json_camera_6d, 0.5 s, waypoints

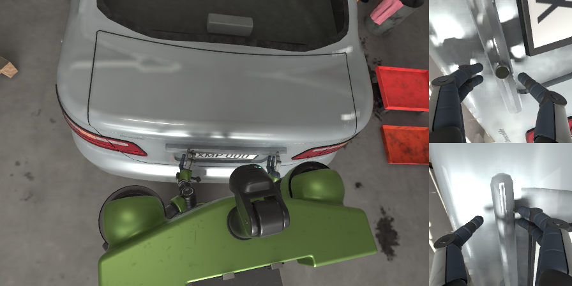R 313 72 1430, 11 -94 34, -18 31 93, 59, tips 0 -39 145, 12 38 146, -12 38 146. L -136 58 1361, 8 -92 39, -53 29 80, 60, tips 0 39 146, 12 -38 146, -12 -38 146. Camera 2325, 16 -33 -93
{"right": {"position": [0.313, 0.072, 1.430], "rotation": [0.979, 0.158, 0.132, -0.177, 0.315, 0.932], "gripper": 0.059, "thumb": [0.000, -0.039, 0.145], "index": [0.012, 0.038, 0.146], "middle": [-0.012, 0.038, 0.146]}, "left": {"position": [-0.136, 0.058, 1.361], "rotation": [0.847, 0.265, 0.460, -0.526, 0.294, 0.798], "gripper": 0.060, "thumb": [0.000, 0.039, 0.146], "index": [0.012, -0.038, 0.146], "middle": [-0.012, -0.038, 0.146]}}

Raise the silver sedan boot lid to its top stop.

{"right": {"position": [0.314, 0.059, 1.431], "rotation": [0.978, 0.159, 0.132, -0.177, 0.317, 0.932], "gripper": 0.060, "thumb": [0.000, -0.039, 0.145], "index": [0.012, 0.038, 0.146], "middle": [-0.012, 0.038, 0.146]}, "left": {"position": [-0.135, 0.041, 1.364], "rotation": [0.847, 0.267, 0.460, -0.526, 0.296, 0.797], "gripper": 0.060, "thumb": [0.000, 0.039, 0.145], "index": [0.012, -0.038, 0.147], "middle": [-0.012, -0.038, 0.147]}}
